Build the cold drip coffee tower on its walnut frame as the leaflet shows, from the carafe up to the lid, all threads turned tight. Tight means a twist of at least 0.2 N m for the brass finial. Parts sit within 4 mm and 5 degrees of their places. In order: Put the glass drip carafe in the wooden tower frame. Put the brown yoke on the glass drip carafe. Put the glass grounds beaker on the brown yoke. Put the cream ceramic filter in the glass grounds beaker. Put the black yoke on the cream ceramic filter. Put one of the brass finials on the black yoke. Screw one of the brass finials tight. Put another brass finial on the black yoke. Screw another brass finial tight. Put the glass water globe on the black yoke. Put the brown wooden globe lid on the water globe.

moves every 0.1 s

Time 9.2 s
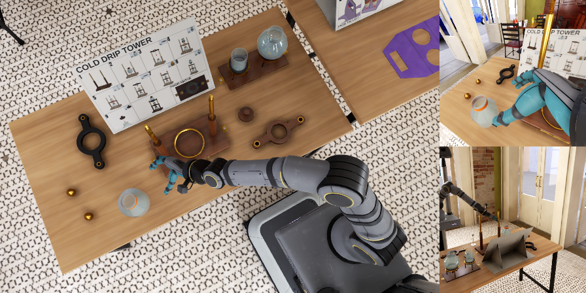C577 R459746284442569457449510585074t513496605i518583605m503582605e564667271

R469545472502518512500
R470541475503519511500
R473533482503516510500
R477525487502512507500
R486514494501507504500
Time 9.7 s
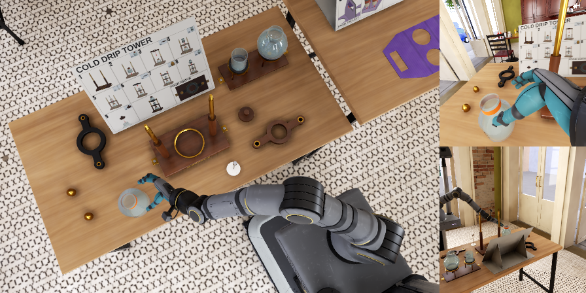C577 R445762275424560475469501595074t513496605i518583605m503582605e547681263

hold
R499500501
hold
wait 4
R501498500
hold
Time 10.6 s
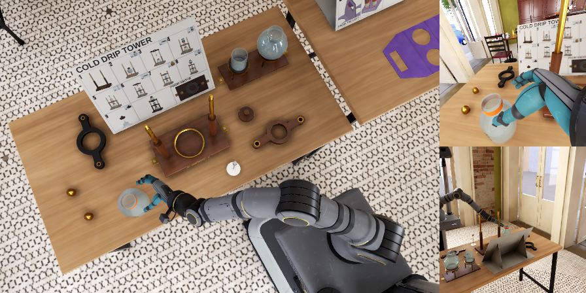C577 R444764274423559477472500596074t513496605i518583605m503582605e545684262

hold
hold
R494505499
R486511498
R480516496
R478518496
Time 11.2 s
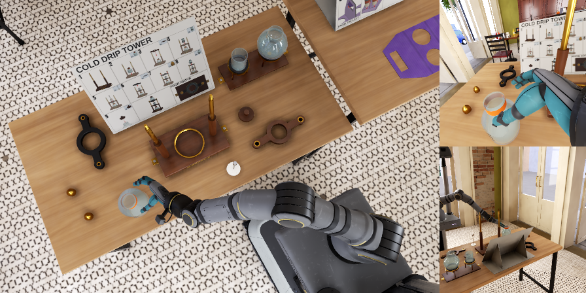C577 R440767273423559477472500596074t513496605i518583605m503582605e543688261

R479517495
R480515495
R484512495
R488509497
hold
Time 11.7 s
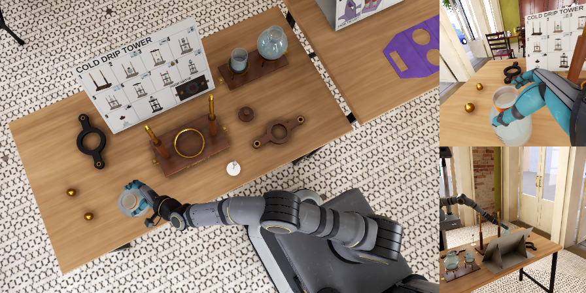C577 R432773271423559477472501596074t513496605i518583605m503582605e538699258

hold
hold
hold
Rt502511500i500491501m500488500
Rt503521501i501486501
Rt502524501i502486501m499490501
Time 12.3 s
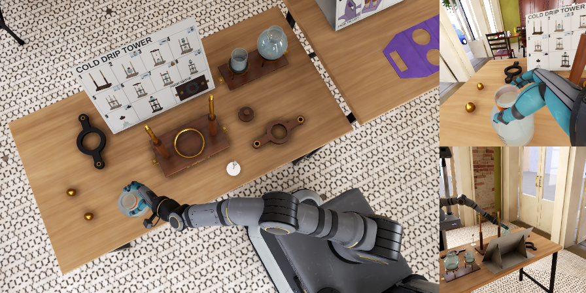C577 R431774271423559477472500596058t514504605i518576606m504574605e538700258

Rt502523500i502486500m499488499
Rt502522498i501486499m500488499
Rt501522497m500487497
Rt500522497i500486498m500487497
R500499500m500487497
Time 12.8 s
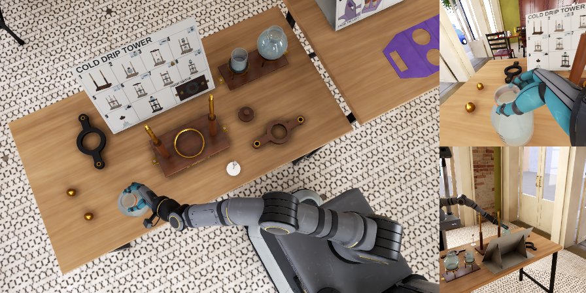C577 R431774271423559477472500596043t515513607i520568606m503569606e538700258

hold
Rt500524497
Rm500489498
hold
R501500500501500500500
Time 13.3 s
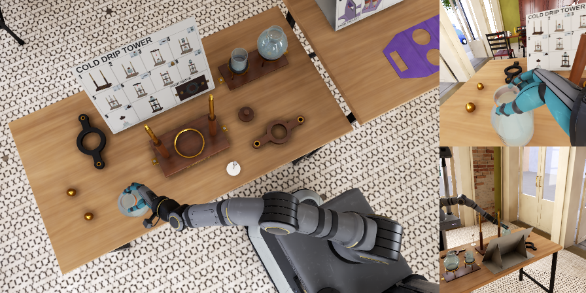C577 R431774271423559477472501596043t515512607i521567606m502568606e538700258

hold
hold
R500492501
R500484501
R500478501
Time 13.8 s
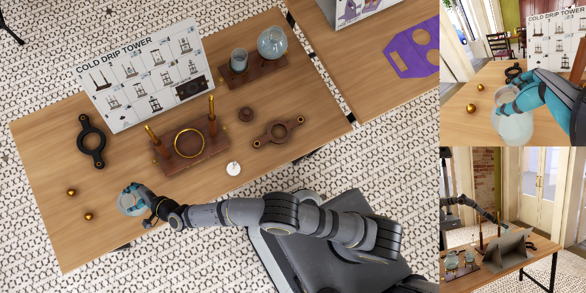C577 R430772271423560478472500596043t515512607i521567606m502568606e538699257

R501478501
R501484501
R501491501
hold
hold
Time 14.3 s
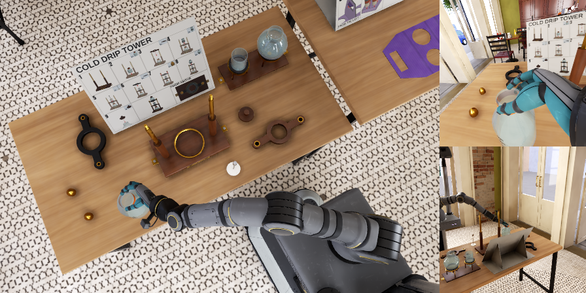C577 R430767271423560478472500596039t514514607i521563606m501569606e539694257

hold
R505487503500503500500
R510476507500506501500
R522467514501510501500
R535467522501514501500
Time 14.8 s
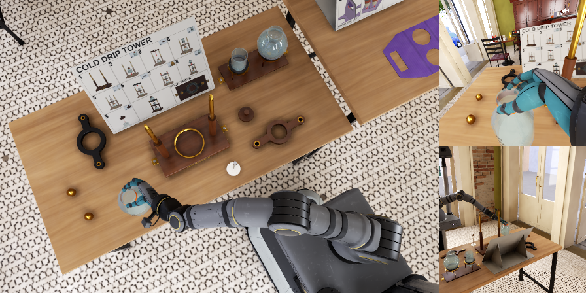C577 R435759274421559484480499598039t514514607i521563606m501569606e541689257

R546472528501517501500
R553477531501519501500
R556484531502519500500
R557487532502520500500
R556490534502521500500
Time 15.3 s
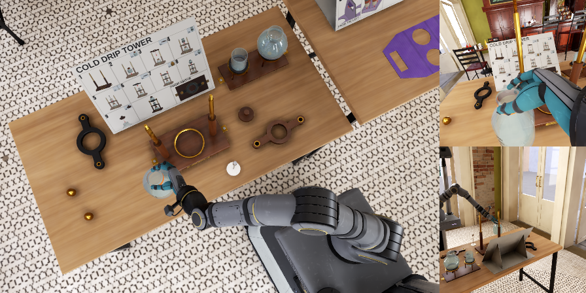C577 R457751287419558508507497600039t514514607i521563606m501569606e551673257

R553492538502521501500
R548494543502521501500
R542496548501521501500
R531500555501521501500
R520506558501520501500
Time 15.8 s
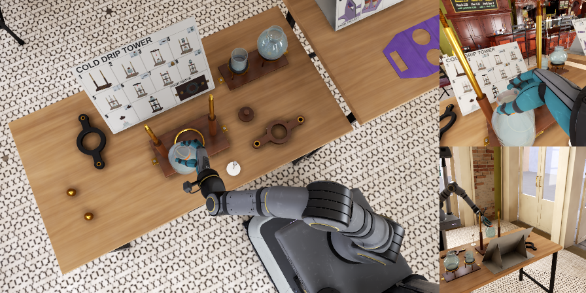C577 R476749308425556534538495593039t514514607i521563606m501569606e556668259

R508518555502519500500
R501528546502517501500
R499533530502513500500
R499530515501508501500
R500519505
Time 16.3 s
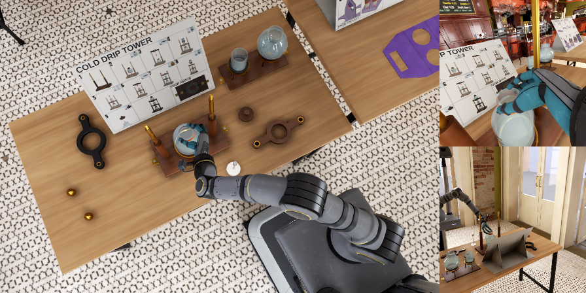C577 R477761323433555550556493583039t514514607i521563606m501569606e548681265

hold
hold
hold
hold
R501499500
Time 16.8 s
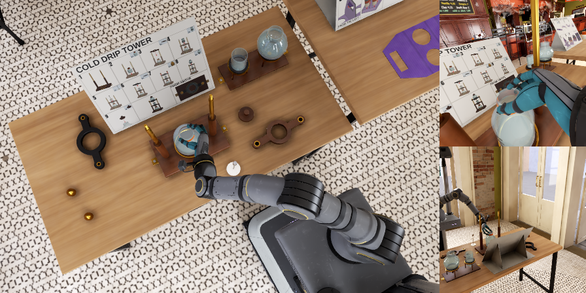C577 R477762323433555550556493583039t514514607i521563606m501569606e547683266

hold
R501500500
hold
R501499500
hold
hold
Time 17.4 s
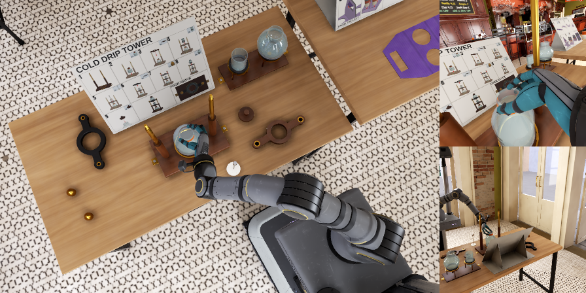C577 R477762323433555550556493583039t514514607i521563606m501569606e547683266

R500503500500500499500
R499507501500500498500
R500508501
R500506501500500499500
R501506500
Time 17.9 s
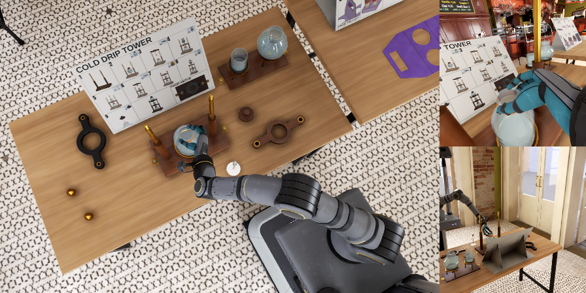C577 R476765323434556550556492583039t514514607i521563606m501569606e546685266

R501507500
R501505500
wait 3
Rt500511499i499496499m501494499
Rt499500500i499500500m500499500
Rt500499500i500501500m500501500
Rt500499500i500502500m500502500
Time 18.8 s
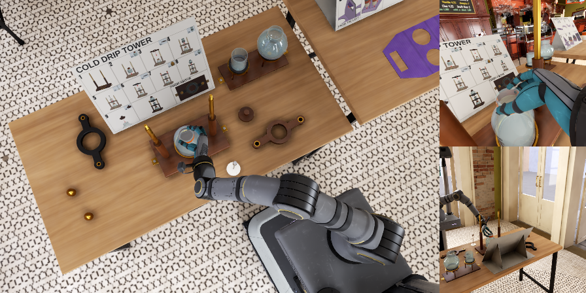C577 R476767323434556550556492583042t515512607i522563605m501570606e545687266

Rt500499500
Ri500502500
Ri500503500
hold
Rt500501500
Rt500502500
Ri499502500
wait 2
R509493495t500503500i499500501m500499500
R518486489499499499500
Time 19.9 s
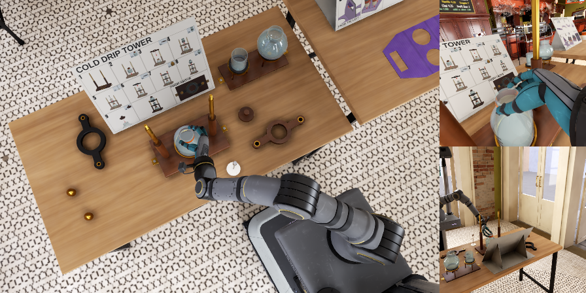C577 R478766322434556550556492583043t515513607i522567606m501571606e545686266

R526478483499497497500t499503500
R529475483498494493500t499503500i500498500
R527477485497490489500t499493499i499503499m501504499
R525480489496487486500t499488498i498509499m502506499
R525482493495485485500t499487498i497511499
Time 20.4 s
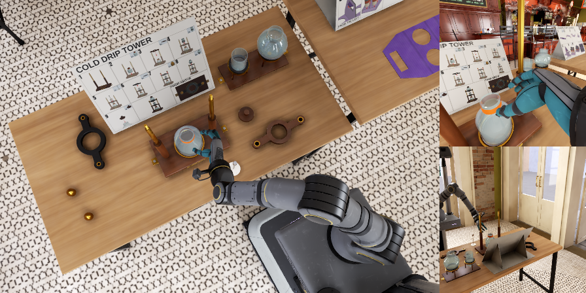C577 R489757315436567539543489590052t514508606i520571606m502575605e555670263

R526483496495484484500
R529485499495484484500t499496499
R531487502495483484500t500500499i499501500
R533489505495483485500
R535491508495483486500
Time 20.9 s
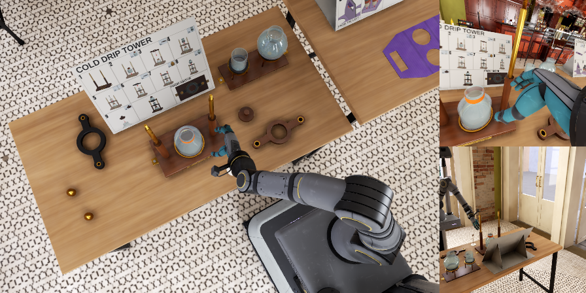C577 R502752314447583518517489598061t513503605i518576605m503576605e570658260

R536494511496482486500
R537497513496482486500
R538500515496482487500t500499500
R539502517496481487500
R541505519497481488500
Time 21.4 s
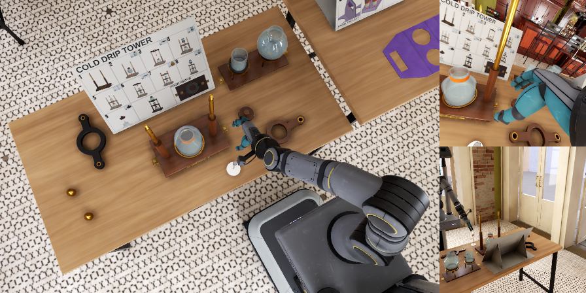C577 R517751318460592502490494599061t513503605i518576605m503577605e582653259

R543509519498480488500
R544512518498481489500
R544514517499481489500
R545516516500481490500
R546518516501480491500
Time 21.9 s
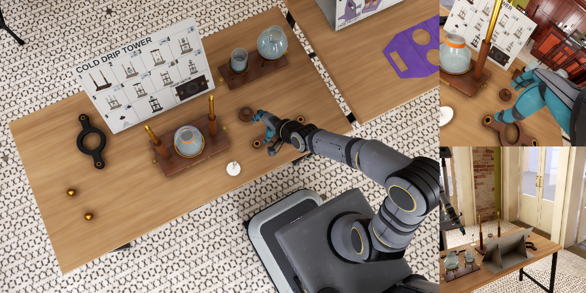C577 R536757325477597490461500592061t513502605i518576605m503577605e594653267

R548521515502479492500
R548524514504479493500
R546528510505479493500
R544532507506479493500
R538538503507480494500
